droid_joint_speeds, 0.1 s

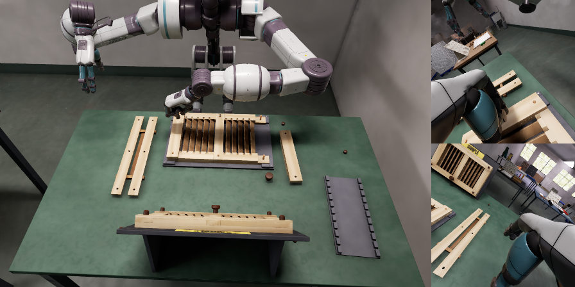R joints 32 70 37 134 77 -100 30, 501 -459 279, 0 0 -100, 100 0 0, 119, tips 21 -14 152, 30 130 154, 6 130 155. L joints 117 31 -89 118 90 -53 -4, 539 -129 102, -3 -2 -100, 0 100 -2, 0, tips 30 -54 100, 26 -60 154, 8 -54 93. Torso joints 376. Base. Camera 1493 80 1055, -64 -3 -76, -4 100 0

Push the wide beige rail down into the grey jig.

[0.01, 0.02, -0.01, 0.00, 0.01, 0.01, 0.01, 0.00, 0.000, 0.000, 0.000, 0.000, 0.000, 0.000, 0.000, 0.000, 0.000, -0.08, 0.02, -0.06, -0.14, 0.01, 0.06, -0.20, 1.00, 0.000, 0.000, 0.000, 0.000, 0.000, 0.000, 0.000, 0.000, 0.000, -0.006, 0.000, 0.000, 0.00]
